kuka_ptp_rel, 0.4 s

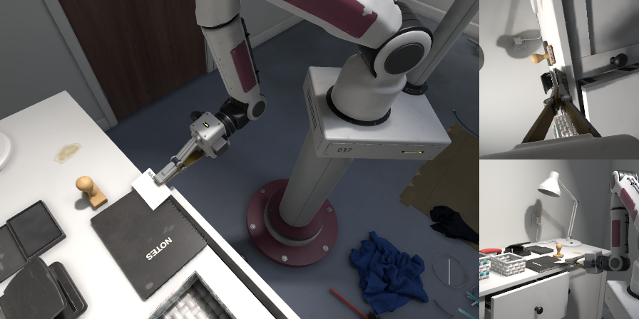R joints 85 59 138 -38 -91 -101, 232 -485 29, 68 -70 -23, -16 16 -97, 0. Camera 545 -332 563, -57 3 -82, 0 100 4

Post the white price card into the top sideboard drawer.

PTP_REL {A1 -0.58, A2 -3.04, A3 1.68, A4 0.76, A5 2.07, A6 0.93}
